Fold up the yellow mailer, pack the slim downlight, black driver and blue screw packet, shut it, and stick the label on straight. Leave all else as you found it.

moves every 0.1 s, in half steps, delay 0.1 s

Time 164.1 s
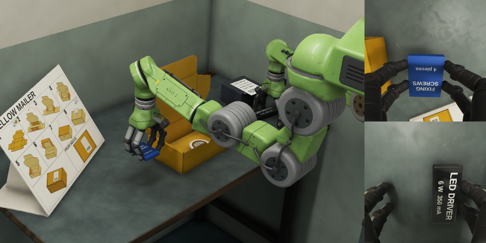C530 R590758723500600500441500580104t519440647i518559647m482558647r482439647e623685653 L480732620500600500429500430049t518533646i518468646m482468646r482533646e537678568

Rt500503500i500495500m500495500r500504500
R500498500t500503500i500495500m500495500r500505500
Rt500503500i500495500m500495500r500505500
R500498500t500503500i500495500m500495500r500505500
Rt500504500i500495500m500495500r500505500
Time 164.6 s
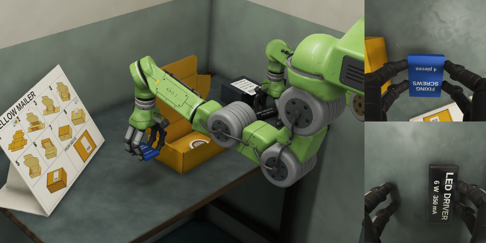C530 R590758723500600500441500580093t519444647i518553647m482551646r482447647e623685653 L480732620500600500429500430049t518533646i518468646m482468646r482533646e537678568

Rt500504500i500495500m500495500r500505500
R500498498t500504500i500495500m500495500r500505500
R498498500t500504500i500495500m500495500r500505500
Rt500504500i500495500m500495500r500505500
R500500498t500504500i500495500m500495500r500505500
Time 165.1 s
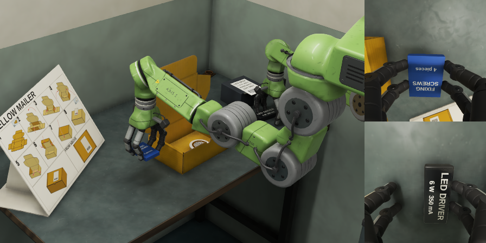C530 R590758723500600500441500580080t519450647i518546647m482545646r482454647e622685653 L480732620500600500429500430049t518533646i518468646m482468646r482533646e537678568

R500500498t500504500i500495500m500495500r500505500
Rt500504500i500495500m500495500r500505500
R500500498t500504500i500495500m500495500r500505500
Rt500505500i500495500m500495500r500505500
Rt500505500i500499500m500500501r500505500
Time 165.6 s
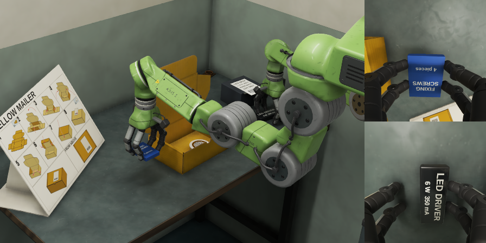C530 R589758723500600500441500580068t519456647i518540647m482538646r482461647e622685654 L480732620500600500429500430049t518533646i518468646m482468646r482533646e537678568

R500498500t500505500i500501500m500501500r500505500
Rt500505500r500505500
Rt500505500r500505500
Rt500505500r500505500
Rt500505500r500505500
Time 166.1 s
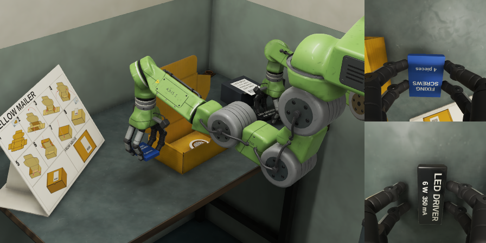C530 R589758724500600500441500580059t519464647i518539647m482538647r482468647e622685654 L480732620500600500429500430049t518533646i518468646m482468646r482533646e537678568

Rt500505500r500505500
R502496496t500505500r500505500
R502486496t500506500r500505500
R502472496t500506500r500505500
R503440488t500506500r500505500
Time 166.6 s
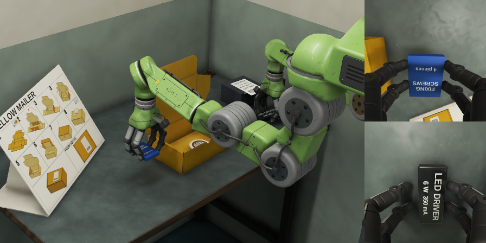C530 R589757723500600500441500580052t519472647i518539647m482538647r482475647e622685654 L480732620500600500429500430049t518533646i518468646m482468646r482533646e537678568

R504420480t500506500r500505500
R501436484t500506500r500505500
R501474490t500506500r500505500
R500496496t500506500r500505500
Rt500506500r500505500
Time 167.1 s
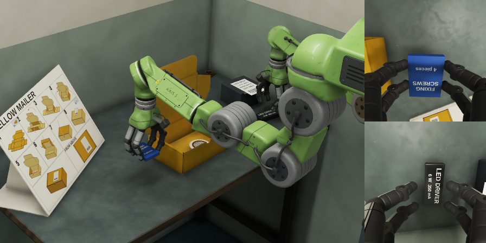C530 R590744721500600500441499580042t519482647i518539647m482538647r482482647e623680651 L480732620500600500429500429049t518533646i518468646m482468646r482533646e537678568

Rt500506500r500505500
Rt500506500r500505500
Rt500506500r500505500
Rt500506500r500505500
Rt500505500r500505500
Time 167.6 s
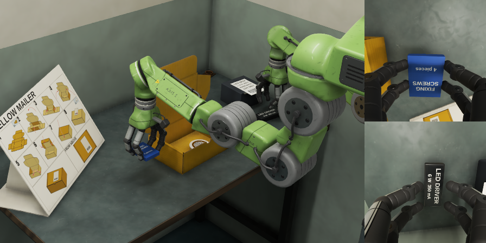C530 R590744721500600500441500580032t519491647i518539647m482538647r482489647e623680651 L480732620500600500429500430049t518533646i518468646m482468646r482533646e537678568

Rt500501500i500499500m500499500
Rt500504498i500493499m500493499r500506497
Rt500501500i500498500m500498500r500502500
Ri500495500m500495500r500501500
Ri500495500m500496500r500500501
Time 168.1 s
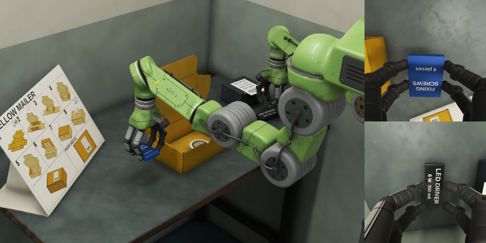C530 R590744721500600500441500580023t519497646i518536646m482534646r482496645e623680651 L480732620500600500429500430049t518533646i518468646m482468646r482533646e537678568

Ri500495500m500495500
Ri500495500m500495500
Ri500495500m500496500
Ri500495500m500496500
Ri500495500m500496500
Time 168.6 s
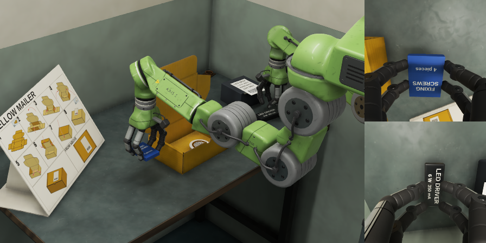C530 R590744721500600500441500580017t519496647i518529646m482529646r482496646e623680651 L480732620500600500429500430049t518533646i518468646m482468646r482533646e537678568

Ri500496500m500496500
Ri500496500m500496500
Ri500496500m500496500
R500500498t500488500i500491500m500491500r500489500
R500506500502502500500t500483500i500498500m500498500r500483500
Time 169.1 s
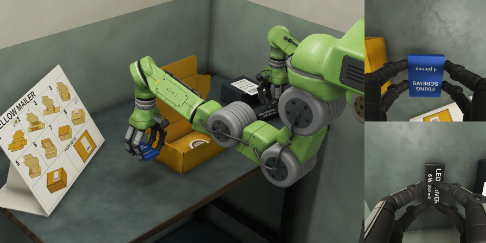C530 R590744721500600500441500580011t519496647i518522646m482522646r482496646e623680651 L480732620500600500429500430049t518533646i518468646m482468646r482533646e537678568

R500512502504502502500t500480499i500506500m500506500r500479500e500518500 Le498498502
R500516502504502502500t500481499i500514500m500513500r500480500
R502514502504502502500t500482500i500517500m500517500r500480500
R502512504504502502500t500486500i500514500m500514500r500485500
R502514504504502502500
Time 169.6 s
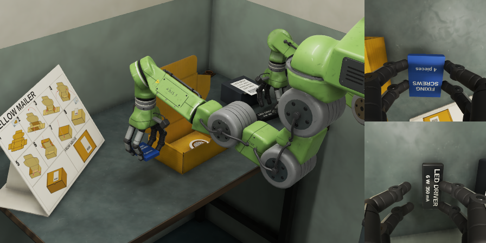C530 R589748722498600502442497581051t519466647i518533647m482533646r482467647e624683650 L480732620500600500429500429049t518533646i518468646m482468646r482533646e537678568

R500514502502502502500t500497500i500504500
R498516502502502502500
R498524504 Lt500489498m500518495r500482496
R498530506
R498532504496500496500
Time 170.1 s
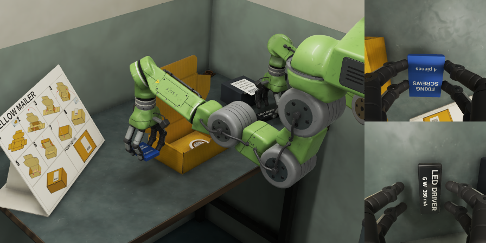C530 R589752723497600504443495582062t519461646i518539646m482539646r482461646e624685651 L480732620500600500429500430050t518533646i518468646m482468646r482533646e537678568

R500528500492500495500
Re489502517
R500502498498500498500
hold
hold
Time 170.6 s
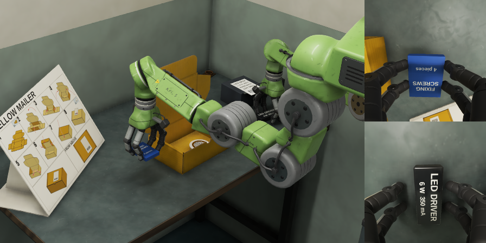C530 R589758724500600500443500582062t519461646i518539646m482539646r482461646e622685655 L480732620500600500429500430050t518533646i518468646m482468646r482533646e537678568

R500498498t500504500i500496500m500496500r500504500
R500500502t500505500i500495500m500495500r500505500
R498500502t500505500i500495500m500495500r500505500
R498500502t500505500i500495500m500495500r500505500
Rt500505500i500495500m500495500r500505500
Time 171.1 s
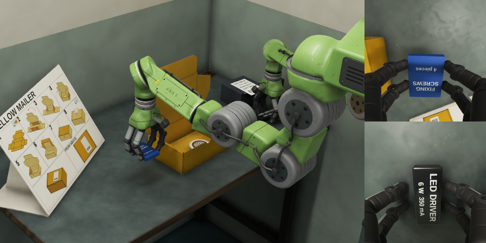C530 R588758725500600500443500582054t519465647i518535647m482535646r482465646e621685655 L480732620500600500429500430050t518533646i518468646m482468646r482533646e537678568

Rt500505500i500495500m500495500r500505500
Rt500505500i500495500m500495500r500505500
Rt500505500i500495500m500495500r500505500
Rt500505500i500495500m500495500r500505500
Rt500505500i500495500m500495500r500505500
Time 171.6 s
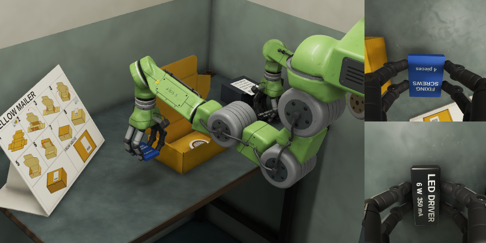C530 R588758725500600500443500582040t519473647i518528647m482528647r482472647e621685656 L480732620500600500429500430050t518533646i518468646m482468646r482533646e537678568

Rt500501500i500499500m500499500r500501500
Rt500505498i500492498m500493498r500507498
Rt500510497i500486496m500486496r500513496
R502496498t500512496i500482494m500482494r500517494
R504484494m500483495r500516495
R507468487i500483495
R508438473
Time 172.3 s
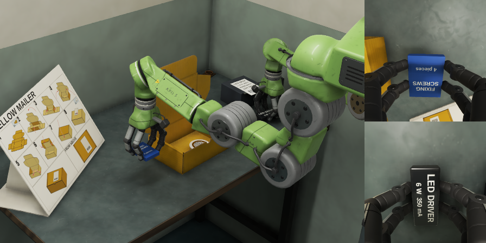C530 R588757724500600500443500582035t519475646i518526646m482526646r482475646e621685655 L480732620500600500429500430050t518533646i518468646m482468646r482533646e537678568

R509418461e511484467
R507436470
R503474486
hold
hold
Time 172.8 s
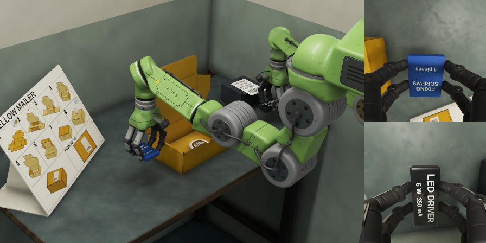C530 R590744719500600500443500582035t519475646i518526646m482526646r482475646e624682649 L480732620500600500429500429050t518533646i518468646m482468646r482533646e537678568

R500498498
hold
R483480483500484500500
R449450460500456502500
R417438439500434502500
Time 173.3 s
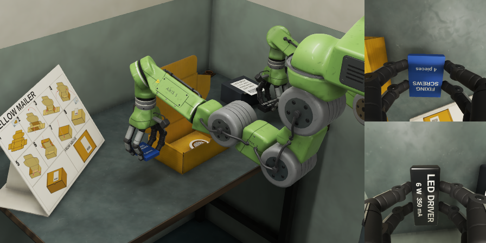C530 R587742717500600500437500578035t519475646i518526646m482526646r482475646e623682649 L480732620500600500429500430050t518533646i518468646m482468646r482533646e537678568

R400452425500424500500
R394470421500424498500
R392478421500424500500
R392482423498424500500
R392488423498424500500
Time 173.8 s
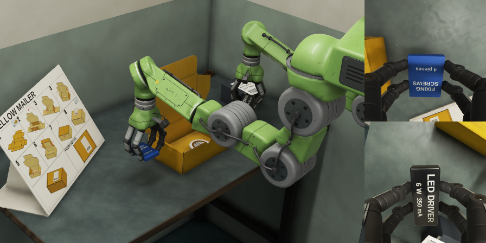C530 R561732698500600501402500522035t519475646i518526646m482526646r482475646e614679641 L480732620500600500429500429050t518533646i518468646m482468646r482533646e537678568

R392490421498426502500
R392492421500426502500
R392492423500426502500
R392492423500424502500
R392492423500434502500
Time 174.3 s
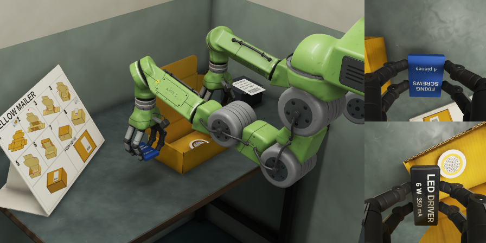C530 R530730677501600500414501450035t519475646i518526646m482526646r482475646e594675635 L480732620500600500429500430050t518533646i518468646m482468646r482533646e537678568

R394492423500448502500
R404514430500468502500 L502498498
R423552443500486502500
R451592464
R479616484
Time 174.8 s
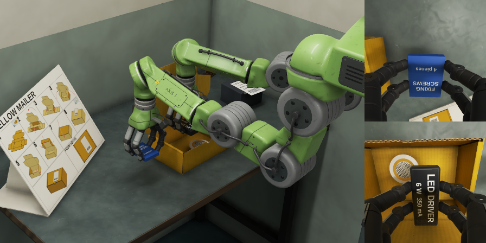C530 R508737661502600500430501429035t519475646i518526646m482526646r482475646e580671631 L480732620500600500429500429050t518533646i518468646m482468646r482533646e537678568

R500608498
R506576502
R506538504
R506514502
hold
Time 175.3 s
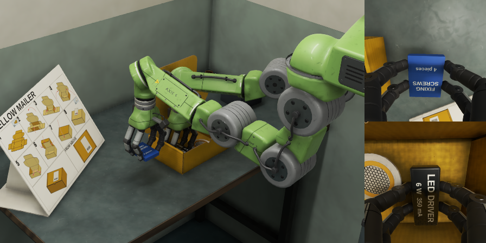C530 R506757660501600500430500429035t519475646i518526646m482526646r482475646e576676631 L480732620500600500429500430050t518533646i518468646m482468646r482533646e537678568

hold
hold
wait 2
R508498501
Re506510501
R508498501
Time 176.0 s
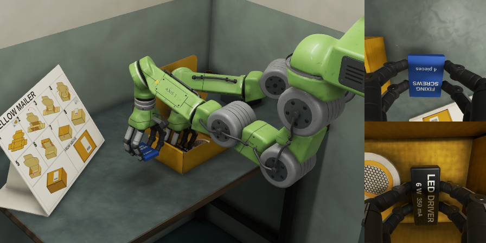C530 R507757661500600500429500429035t519475646i518526646m482526646r482475646e576677631 L480732620500600500429500429050t518533646i518468646m482468646r482533646e537678568

hold
hold
R504496498t500510497i500485496m500485496r500514496
Rt500505499i500493499m500493499r500507499
R504494498t500499500i500501500m500501500r500499500
R504486498t500499500
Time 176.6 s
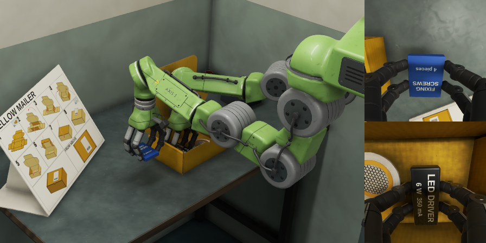C530 R507757661500600500429500429036t519475646i518527647m482526647r482475646e577678631 L480732620500600500429500430050t518533646i518468646m482468646r482533646e537678568

R506442499t500498500i500501500m500501500r500498500
R506396501t500498500i500502500m500502500r500498500
R515372507t500496500i500504500m500504500r500496500
R531378519500500500500t500492500i500507500m500507500r500493500e519468508
R559410541504500504500r500493500
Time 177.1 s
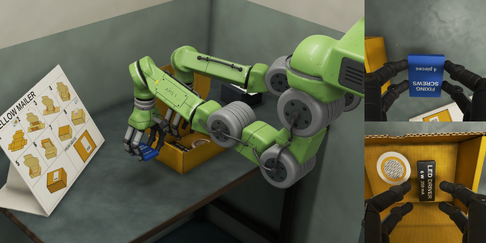C530 R508737662499600500429500429044t519471647i518531647m482530647r482471646e579674631 L480732620500600500429500430050t518533646i518468646m482468646r482533646e537678568

R585444563509500509500 L509498507
R604472577511500511500m500502500 L539498539
R608482581513500511500 L572494576
R610488582513500511500e545524508 L588492596e526502548
R610488582513500511500e538510507 L592492600e526504554
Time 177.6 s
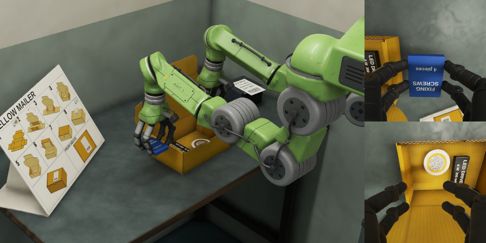C530 R533725681489599511430500429054t519465647i518535647m482535647r482465646e601683632 L491731632500600500429500430050t518533646i518468646m482468646r482533646e541677574

R608488581515500513500e542508508 L590492598e525496556
R608490579515500515500e542512504 L588492596e525486558
R608490579515500515500e540510503 L588494596e525490562
R600488573515500513500e538506503 L588496596e525490564
R564492546511502509500 L585512591
